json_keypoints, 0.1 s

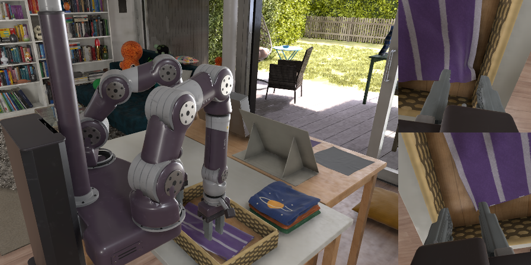R 293 -137 907, 1 1 -100, 100 -1 1, 37. L 289 76 904, -1 0 -100, -100 1 1, 37. Base. Camera -283 -761 1602, 59 71 -38, 77 -64 0
{"right": {"points": [291.7, -138.1, 1026.9, 264.2, -137.0, 906.7, 321.2, -137.5, 907.2]}, "left": {"points": [289.4, 76.3, 1024.1, 260.1, 76.6, 904.3, 317.0, 75.9, 903.9]}, "base": [0.0, 0.0, 0.000]}

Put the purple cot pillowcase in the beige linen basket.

{"right": {"points": [294.3, -138.7, 1049.2, 263.5, -138.1, 929.0, 326.9, -138.7, 929.5]}, "left": {"points": [291.9, 77.8, 1047.4, 259.4, 78.2, 927.6, 322.9, 77.4, 927.2]}, "base": [0.0, -0.3, 0.000]}
